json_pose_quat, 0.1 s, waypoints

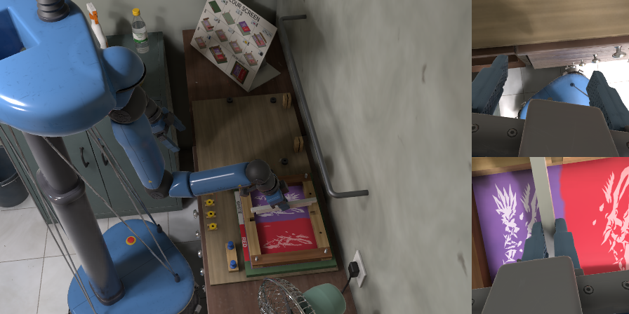R 442 -486 105, 38 -19 -90, -44 -90 0, 13. L 320 -24 107, 40 -40 -82, -71 -70 -1, 94. Base. Camera -273 -1168 1547, 38 51 -77, 80 -60 0
{"right": {"position": [0.442, -0.486, 0.105], "rotation": [0.049, 0.950, -0.222, 0.213], "gripper": 0.013}, "left": {"position": [0.320, -0.024, 0.107], "rotation": [0.112, 0.881, -0.368, 0.275], "gripper": 0.094}, "base": [0.000, 0.000, 0.000]}

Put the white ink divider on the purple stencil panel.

{"right": {"position": [0.436, -0.494, 0.097], "rotation": [0.053, 0.945, -0.244, 0.211], "gripper": 0.008}, "left": {"position": [0.320, -0.024, 0.106], "rotation": [0.114, 0.882, -0.364, 0.276]}}
